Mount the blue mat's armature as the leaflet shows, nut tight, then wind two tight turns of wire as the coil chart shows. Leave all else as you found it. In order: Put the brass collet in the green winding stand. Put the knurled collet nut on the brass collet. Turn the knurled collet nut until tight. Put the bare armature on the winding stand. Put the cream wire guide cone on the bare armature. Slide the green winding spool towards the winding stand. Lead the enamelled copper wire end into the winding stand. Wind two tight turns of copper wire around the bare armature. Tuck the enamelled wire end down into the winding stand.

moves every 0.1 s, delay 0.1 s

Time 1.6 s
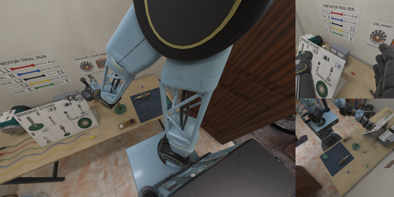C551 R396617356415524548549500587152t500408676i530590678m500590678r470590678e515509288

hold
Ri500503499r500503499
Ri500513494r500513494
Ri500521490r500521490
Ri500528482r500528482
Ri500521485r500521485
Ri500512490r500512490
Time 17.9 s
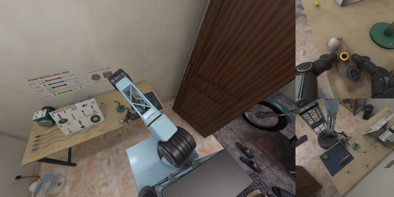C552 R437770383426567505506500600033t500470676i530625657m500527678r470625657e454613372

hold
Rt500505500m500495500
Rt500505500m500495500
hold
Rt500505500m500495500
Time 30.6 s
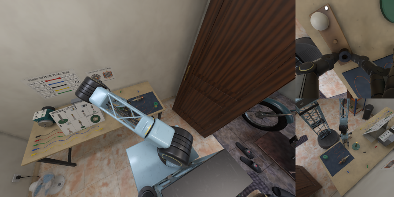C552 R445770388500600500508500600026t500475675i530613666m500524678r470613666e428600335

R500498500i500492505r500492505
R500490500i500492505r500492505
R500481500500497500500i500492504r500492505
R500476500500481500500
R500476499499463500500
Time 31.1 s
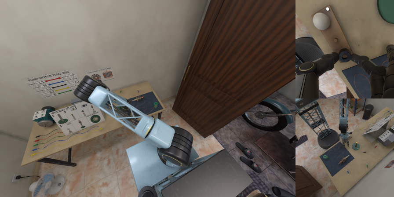C551 R445765389500600501503499600026t500475675i530601674m500524678r470602674e429594334

R500477500499455500500i500495502r500499500
R500477500500454500500e514474504
R500477500500453500500e516473505
R501476501500452500500r500498501e516473504
R500476501500452499500e516474503
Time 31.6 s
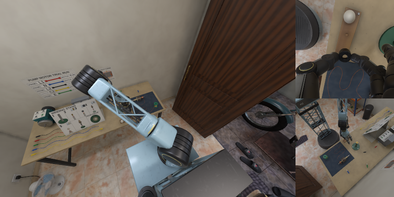C552 R445752388500600500426500568026t500475675i530595676m500524678r470599674e437579336

R499477501500452499500e517475504
R498479501499452500500e517478505
R498481504499452500500e517481506
R496483505500452500500e517483507
R494485507500452500500e517485508
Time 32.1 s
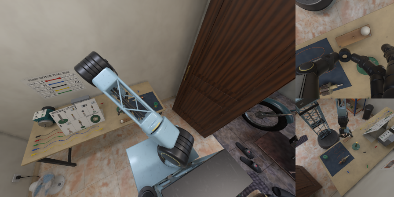C552 R443741389500600500401500483026t500475675i530595676m500524678r470597676e447567339

R493486507500452499500e516488508
R493488509500453499500
R491489510500453500500
R490490510500452500500
R490492511500452500500e516495514
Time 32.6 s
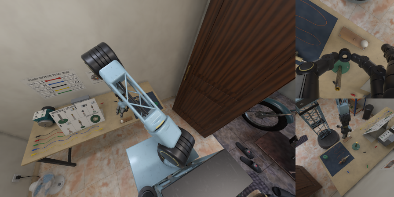C551 R439734394500600500453500412026t500475675i530595676m500524678r470597676e455562344

R489493512500453500500e518497517
R489494513499456501500e516499516
R489495512499458501500e510501511
R489496512500458501500e503503506
R488497512501458500500e498504503
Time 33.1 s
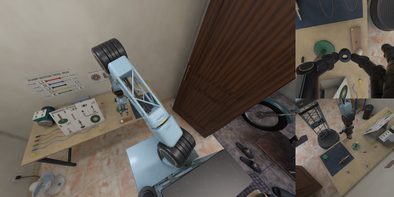C552 R433731400500600500536500407026t500475675i530595676m500524678r470597676e461561350

R488498513501459500500e496506502
R488498512500459500500e495507501
R488498512500458501500e496507501
R488497513500458501500e496506502
R488497513500458500500e496507502
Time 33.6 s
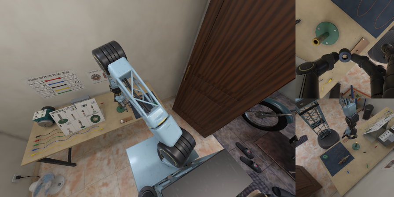C552 R427729407500600500592500461026t500475675i530595676m500524678r470597676e459565351

R487498514501458500500e496507502
R488499513500459500500e495508502
R488498513500459500500e495508503
R488497513500458501500e496507502
R488497513500458501500e496508503
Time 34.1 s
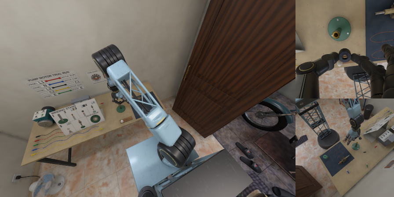C551 R420729414500600500593500538026t500475675i530595676m500524678r470597676e456569352

R489498513500458500500e496509503
R489498513501459500500e496509503
R492498509500471500500e498506502
R496498504500488500500e499503501
R500500500
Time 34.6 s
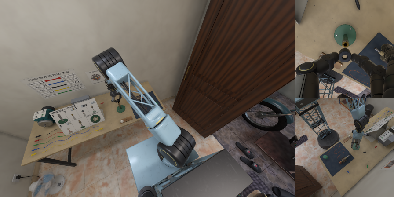C552 R414727420500600500550500587026t500475675i530595676m500524678r470597676e454573354

R501500500500500501500
hold
R501499500500500500500
R500500499
R498506501501500500500e492506496
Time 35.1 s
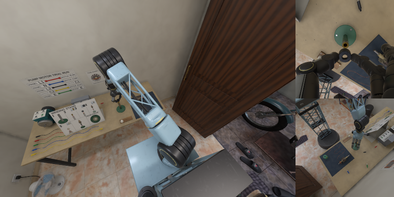C552 R414727420500600500549500587026t500475675i530595676m500524678r470597676e455573354

R496514504502500499500e484514494
R495517504502500499500e483517495
R496515503e486514495
R499511501502500500500e489511495
R500508500e492508496
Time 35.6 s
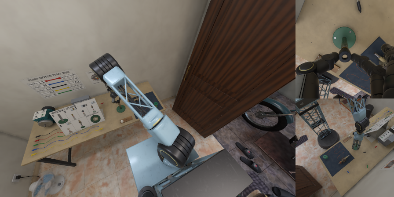C551 R413735422501600502549498587026t500475675i530595676m500524678r470597676e448580351

R500506500e495505498
hold
hold
hold
hold
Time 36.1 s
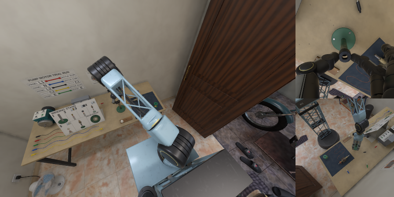C551 R412737422501600503549497587026t500475675i530595676m500524678r470597676e446581351

hold
hold
R501502500e497503499
R500504500e495505497
R500505500e494506496
R501504500t500511497m500481493r500499500e494505496
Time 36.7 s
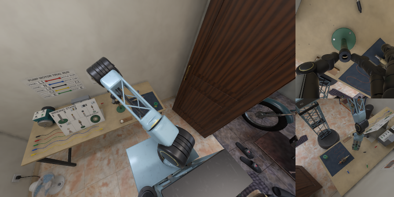C552 R412738422501600503549497587026t500475675i530595676m500524678r470597676e445583350

R501504500e494505497
R500504500e494506497
R500504500r500498500e494506496
R500503500e495505497
R501502500500500500500e497504499
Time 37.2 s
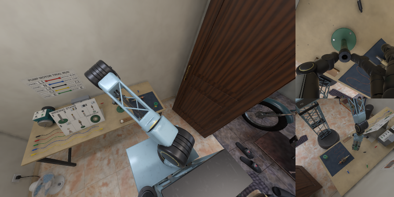C551 R412740422501600503549497587026t500475676i530595676m500523678r470594676e442585348

hold
R500500500
hold
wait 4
R500500500500503500500
R500500500500520500500t500514495m500478491
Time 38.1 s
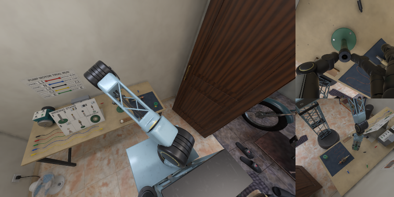C551 R412740422501600503550497587025t500474676i530595676m500523677r470594676e441585347

R500501499500538500500t500515495m500477491
R499501499500546500500e479515480
R498500500500547500500
R499500500500547500500
R499500501500546500500
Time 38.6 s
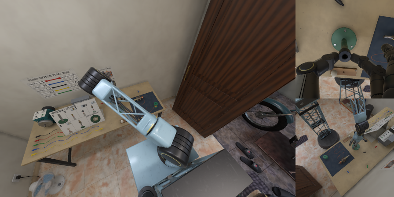C551 R412740421502600501595498532025t500475676i530595676m500523677r470594676e433592339

R499500501500544499500
R499500501500544499500
R500501501501544500500
R500500501501544500500
R500500501500544500500
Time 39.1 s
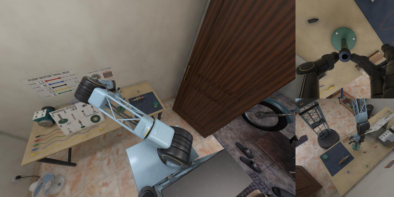C551 R412740421502600500587498450025t500475676i530595676m500523677r470594676e427600332

R500501501500544500500
R501500501500544500500
R501500501500544500500
R501501500500544500500
R501500500500544500500
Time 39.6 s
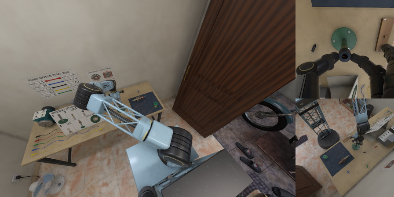C552 R411740422501600498521498402024t500475676i530595676m500523677r470594676e423606328

R502500500499544500500
R502501500499544500500
R501501500500544500500
R502500499500544500500
R502500499500544500500
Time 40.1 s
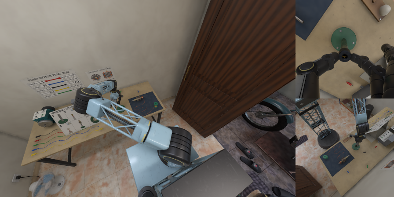C552 R411740423499600498442498419024t500475676i530595676m500522677r470594676e421611326

R502501499499543500500
R501500499499542500500
R501501498500542500500
R501501498500543500500
R501500498500542500500
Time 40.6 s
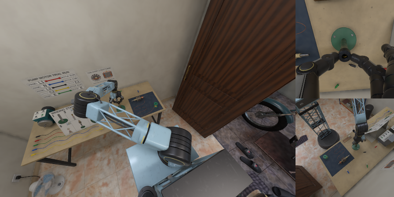C552 R412740423497600499401497487025t500475676i530595676m500523677r470594676e419615322

R501501498500541500500
R501500498500541500500
R500500498500541500500
R500501498499541501500
R500500498500540501500
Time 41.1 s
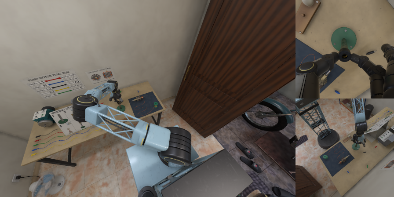C552 R412740423498600502421497561025t500475676i530595676m500522677r470594676e417618319

R500501498500540500500e495514490
R499501498500538500500e492530484
R499501498500524500500e494525488
hold
hold
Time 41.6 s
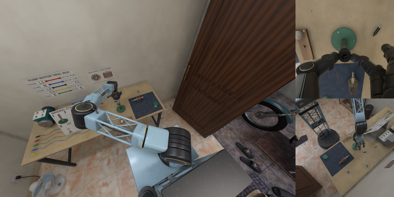C551 R413740423499600503469497595025t500475676i530595676m500523677r470594676e415627314

hold
Rt500512496m500483494
Rt500504499m500494499
Rt500499500m500500501
R498501499500500500500m500501500
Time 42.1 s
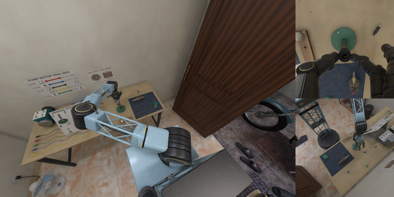C551 R413740422498600503468497595027t500474676i530595676m500524678r470594676e415627314

R499501499t500499500
Rt500499500m500500499
Rt500497500i500504498m500502499r500504498
R500500500t500492500i500512494m500507500r500512494
Ri500520489m500509500r500516491
Ri500520488m500506501r500521488
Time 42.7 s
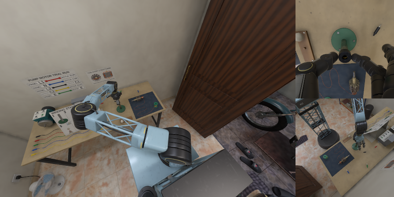C551 R412740422499600503469497595037t500469676i530602673m500529678r470601673e415627314

Rt500498500i500516489m500502500
Ri500511491r500511492
Rr500508494
hold
R500500500500497500500i500505496r500505496
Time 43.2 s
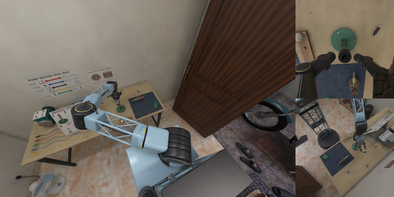C551 R412740422499600503468497595044t500465676i530621660m500533678r470621660e415627314

R500500500500483500500
R501500501500468500500i500504496e504484509
R501500501500461500500i500501499e508471518
R499498501500459500500
R499498501500459500500
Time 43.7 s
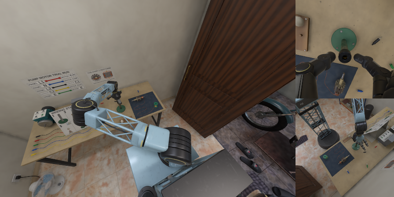C552 R412740422497600502428497570044t500465676i530625657m500533678r470625657e417618319

R499500499499459500500
R499500501500459500500
R500500501500459500500
R499499500500458500500
R499499500500458500500
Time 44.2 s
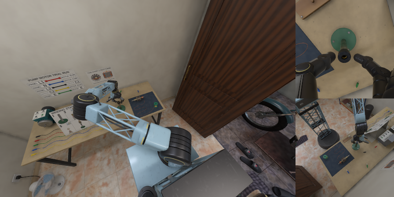C552 R412740423497600499400497499044t500465676i530625657m500533678r470625657e419614323

R499500500500458500500
R500500500500458500500
R500500499500458500500
R500500499500458500500
R500499499500457500500
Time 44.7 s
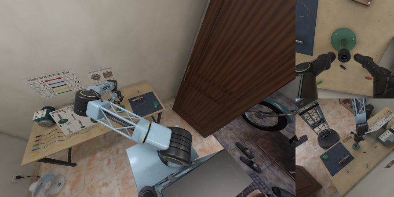C552 R412740422498600498432497427044t500465676i530625657m500533678r470625657e421611326

R499499499500456500500
R500500500500456500500
R500500499500457500500
R500499499500457500500
R500499499500457500500
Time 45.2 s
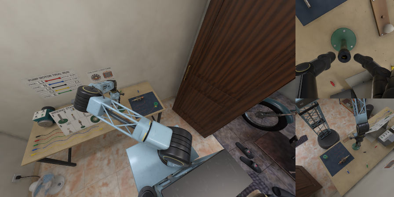C552 R411740422501600497507497400044t500465676i530625657m500533678r470625657e423606329

R501500499500457500500
R501500499500456500500
R500499499500456500500
R501499500500457500500
R501500500500457500500
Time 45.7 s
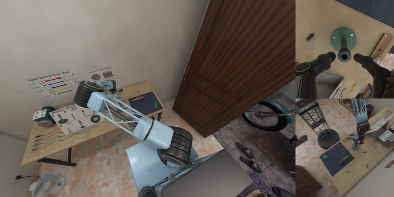C551 R411740421503600499579497438044t500465676i530625657m500533678r470625657e426600332

R501500500500457500500
R501500499500456500500
R502500499500456500500
R502499500500455500500
R502499500500455500500
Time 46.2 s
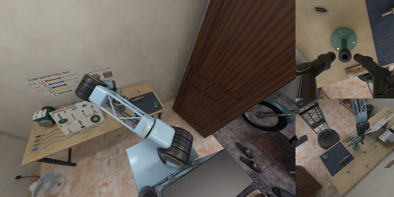C552 R412740421503600501599497517044t500465676i530625657m500533678r470625657e431594337

R501499501500455500500
R501500500500454500500
R501500501500453500500
R501500501499453500500
R501500501499453500500
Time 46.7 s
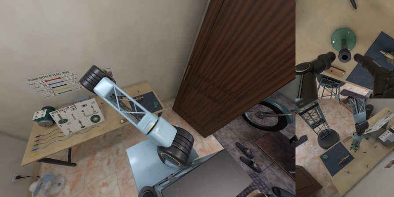C551 R413740422501600503550497587044t500465676i530625657m500533678r470625657e439587346

R501499501500453501500
R501499501500455501500
R500499501500458500500e525492524
R499500501500470499500e522494520
R500500500500487500500
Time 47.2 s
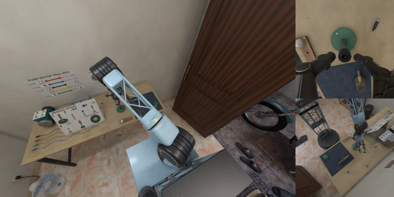C551 R412740422499600503469497595044t500465676i530625657m500533678r470625657e451582357

hold
hold
hold
R499502500t500504500m500497500
R498504499t500506500m500496500
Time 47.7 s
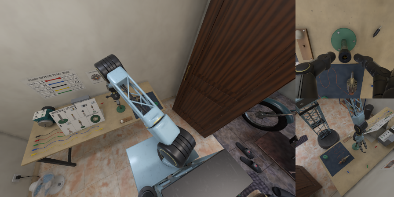C552 R412740422498600503464497593044t500465676i530625657m500533678r470625657e451582357

R499504499m500496500
Rt500506500m500496500
Rt500506500m500496500
Rt500505500m500496500
Rt500502500m500496501
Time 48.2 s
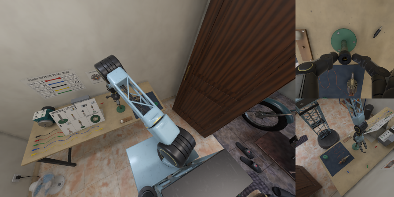C551 R412742422498600503464497593031t500473676i530625657m500527678r470625657e451583357

Rm500500501
Rt500506498i500498502m500493498r500499501
Rt500511496i500493506m500485494r500495505
R500500500500503500500t500516494m500478491r500492506
R500499500500520500500t500516494i500492506r500492507
R500499500500540500500t500516495i500492506m500478492r500492506
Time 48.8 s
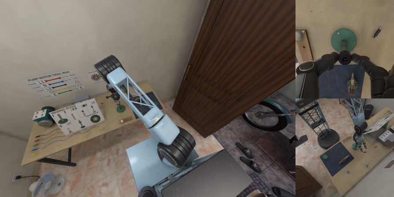C552 R412742422498600503469497595026t500475676i530619662m500524678r470619662e449583356

R500499499500549500500i500492506r500492506
R500499500500550500500i500492505r500491506
R501499500500549499500i500492505m500477491
R501499500500548499500i500492505r500501499
R501500499500548500500i500492505
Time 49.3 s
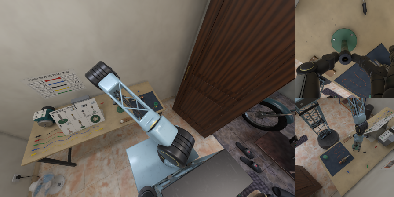C552 R412742422502600502555497583026t500475676i530607670m500525678r470603673e439589345

R501499499500547500500i500492504
R501499499500546500500
R501499499500545499500
R502499499500546499500i500496502
R502500498500546500500
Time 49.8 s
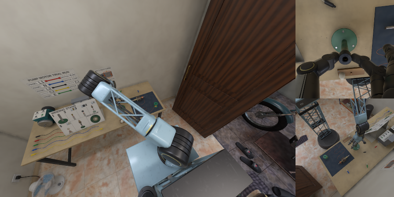C552 R412742422503600500599497510026t500475676i530598675m500524678r470603674e431596338

R501500498500545500500
R501499498500545499500
R501500498500545499500
R501500497500544500500
R501499497500544500500
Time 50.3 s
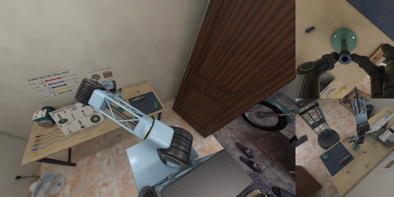C552 R412742422502600498572497431026t500475676i530595676m500524678r470603674e426602332

R501500497500544500500
R500500497499544500500
R500500497499544500500
R500500497499544500500
R500500497500543500500
